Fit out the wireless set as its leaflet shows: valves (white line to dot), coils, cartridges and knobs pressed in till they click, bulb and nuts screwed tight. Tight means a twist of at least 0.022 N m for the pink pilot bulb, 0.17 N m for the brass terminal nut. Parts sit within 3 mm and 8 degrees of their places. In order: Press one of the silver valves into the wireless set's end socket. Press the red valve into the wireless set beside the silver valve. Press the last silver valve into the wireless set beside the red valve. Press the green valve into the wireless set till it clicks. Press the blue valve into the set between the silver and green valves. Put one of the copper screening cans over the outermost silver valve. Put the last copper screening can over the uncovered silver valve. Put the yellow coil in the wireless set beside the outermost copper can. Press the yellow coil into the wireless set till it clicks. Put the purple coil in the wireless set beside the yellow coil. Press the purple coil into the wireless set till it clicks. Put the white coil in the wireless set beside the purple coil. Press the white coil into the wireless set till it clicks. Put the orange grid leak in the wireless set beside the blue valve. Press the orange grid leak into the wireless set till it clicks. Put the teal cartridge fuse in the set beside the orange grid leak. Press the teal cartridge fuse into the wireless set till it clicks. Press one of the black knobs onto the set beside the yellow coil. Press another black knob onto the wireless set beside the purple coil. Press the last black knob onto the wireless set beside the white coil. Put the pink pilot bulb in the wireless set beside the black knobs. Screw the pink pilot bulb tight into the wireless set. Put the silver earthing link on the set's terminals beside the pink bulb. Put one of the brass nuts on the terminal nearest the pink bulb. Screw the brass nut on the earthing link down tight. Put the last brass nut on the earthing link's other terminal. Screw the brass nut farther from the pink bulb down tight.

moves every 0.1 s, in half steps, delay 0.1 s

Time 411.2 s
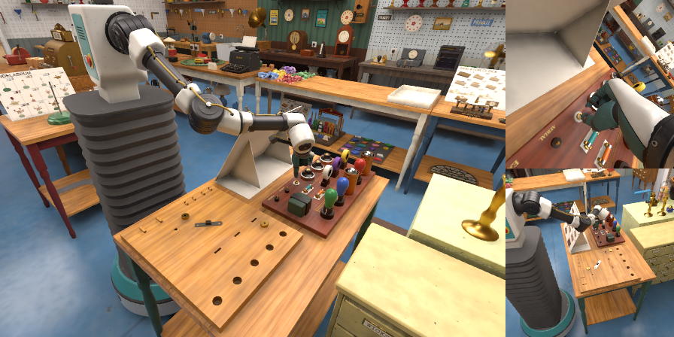C531 R547635469500600500532500595004t516533624i516559626m507545563r490543556l478541551e464563437

R494492500 B500500500
R505494509
R515498518500498500500
R512498517
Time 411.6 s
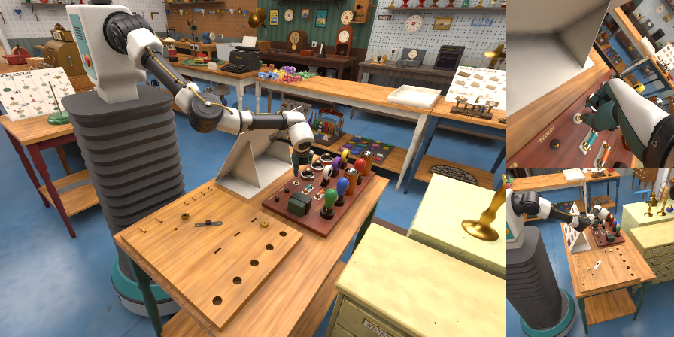C531 R547634469500600500532500595004t516533624i516559626m507545563r490543556l478541551e465563438

R503496509500498500500
hold
hold
hold
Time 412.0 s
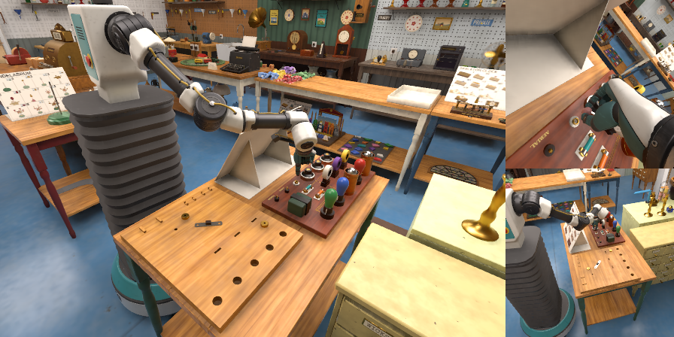C531 R549634471500600500531500595004t516533624i516559626m507545563r490543556l478541551e467564442

hold
hold
R492498490
R489498480500502500500
R488498477500504500500
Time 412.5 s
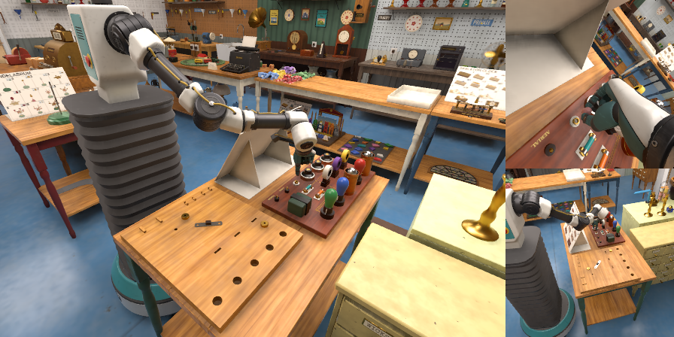C531 R549634470500600500531500595004t516533624i516559626m507545563r490543556l478541551e467564441

R489498480
R491498491500502500500t503511497
R495496497
hold
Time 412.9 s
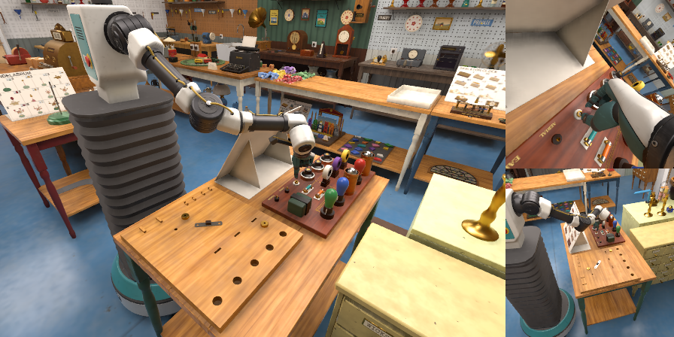C531 R547635466500600500532500595004t516533624i516559626m507545563r490543556l478541551e465563437

hold
hold
hold
R498500501
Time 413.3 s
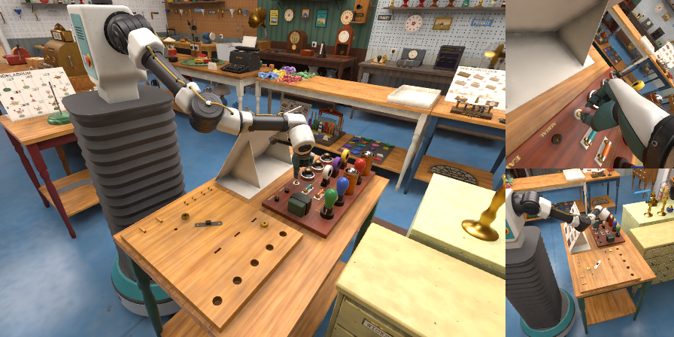C531 R547635466500600500533500595004t517532624i516559626m507545563r490543556l478541551e465563437

R499504503t500512497
R499506503
R499504503
R499506503
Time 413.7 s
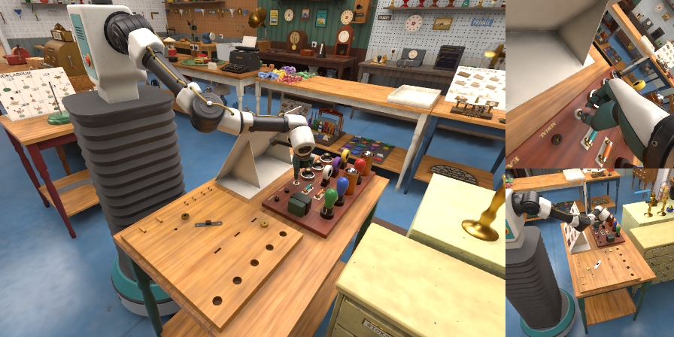C531 R547636466500600500533500594004t517533625i516559626m507545563r490543556l478541551e466563438

R497506503
R497506503
R498504501
R498502501
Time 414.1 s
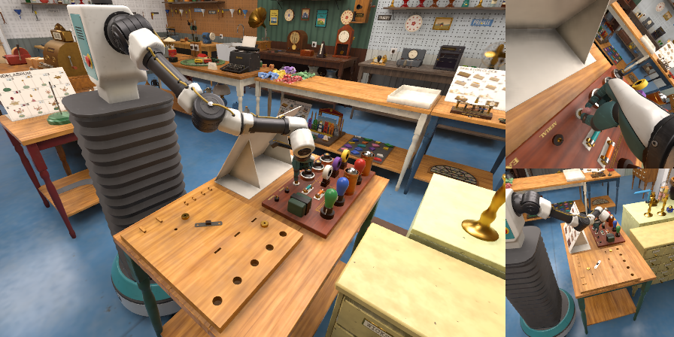C531 R547638466500600500533500595005t517532625i516559625m507545563r490543556l478541551e466564440

R496496501
Rt499512496
hold
hold
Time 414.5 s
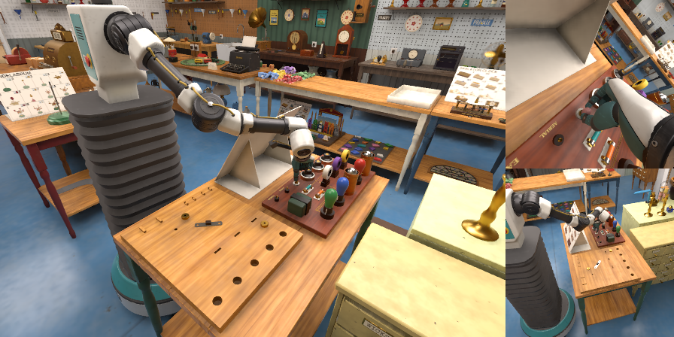C531 R547638466500600500533500595005t517532625i516558625m507545563r490543556l478541551e466564441

hold
hold
R499490503
R499486503
hold
